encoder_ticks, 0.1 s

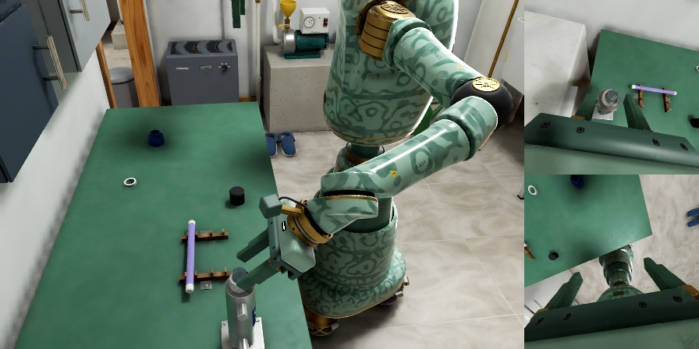R joints 127 16 -100 96 -93 105 -137, 411 -23 379, 0 0 -100, 0 -100 0, 110. L joints 102 114 -106 81 130 -48 -29, 322 730 210, 70 7 -71, 11 -99 1, 46. Torso joints 371. Base. Camera 269 1161 732, 5 -79 -61, -100 -7 0
3495,2226,912,3137,992,3243,493,110,3210,3349,839,2973,3527,1500,1723,46,371,0,0,2048

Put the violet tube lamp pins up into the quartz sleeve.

3493,2225,910,3133,992,3243,490,110,3146,3328,922,2992,3519,1394,1788,45,371,0,0,2048
